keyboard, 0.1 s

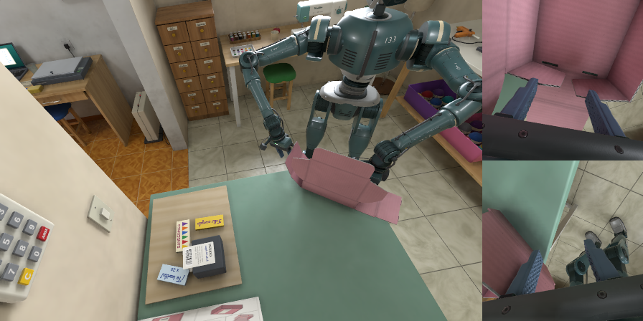R 151 866 707, 35 92 -17, -61 36 71, 59. L 444 837 507, -2 100 -4, 50 4 87, 68. Base. Camera 1727, -6 78 63, 100 8 0

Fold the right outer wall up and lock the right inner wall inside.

R> d6 r10 s6 q2 j3
